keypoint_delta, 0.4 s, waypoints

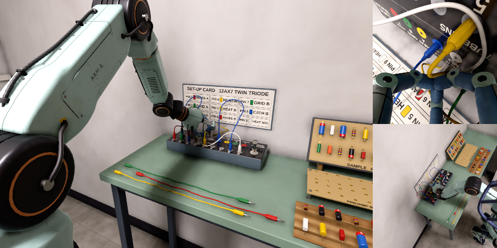R 98 330 848, 75 55 36, -59 30 75, 0, tips 0 -8 133, 7 3 130, -5 6 134. Base. Camera 428, -1 34 94, 100 3 0

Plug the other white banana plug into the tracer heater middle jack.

R499505498500499501500499501t500508494i494498496m511490490 B500500500
